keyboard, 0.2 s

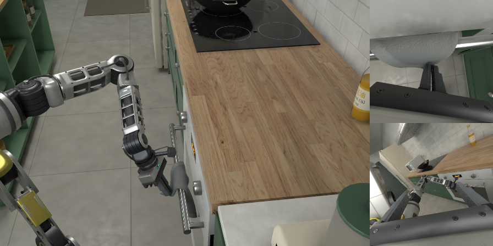R -425 463 540, 54 12 83, 76 35 -55, 110. L -67 933 858, 43 90 -10, -23 0 -97, 5. Camera 1616, -1 61 79, 100 1 0

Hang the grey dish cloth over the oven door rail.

L> d1 f5 z2
